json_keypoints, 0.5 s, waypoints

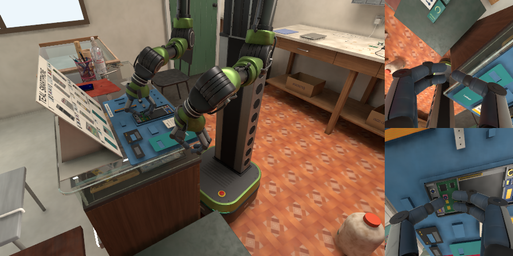R 501 -50 19, -1 0 -100, -93 36 1, 12, tips 0 -15 130, 12 14 131, -12 14 131. L 534 285 56, 0 0 -100, 41 -91 0, 8, tips 0 13 129, 12 -12 131, -12 -11 131. Base. Camera 862 657 501, -54 -60 -59, -73 69 -3
{"right": {"points": [502.0, -50.4, 138.6, 516.2, -56.0, 18.5, 486.4, -44.4, 18.7], "thumb": [0.0, -15.1, 129.9], "index": [11.5, 14.2, 130.9], "middle": [-11.5, 13.9, 130.9]}, "left": {"points": [534.5, 285.9, 176.5, 539.8, 272.8, 56.5, 528.4, 298.1, 56.5], "thumb": [0.0, 13.2, 129.5], "index": [11.5, -11.8, 130.7], "middle": [-11.5, -11.4, 130.5]}, "base": [0.0, 0.0, 0.000]}

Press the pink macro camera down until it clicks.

{"right": {"points": [504.5, -55.0, 134.3, 509.6, -56.4, 13.3, 478.7, -48.1, 16.2], "thumb": [0.0, -15.2, 129.8], "index": [11.5, 14.3, 130.8], "middle": [-11.5, 14.1, 131.1]}, "left": {"points": [534.4, 285.9, 176.6, 539.6, 272.9, 56.6, 528.3, 298.1, 56.5], "thumb": [0.0, 13.2, 129.4], "index": [11.5, -11.5, 130.5], "middle": [-11.5, -11.7, 130.7]}, "base": [0.2, -0.1, 0.000]}
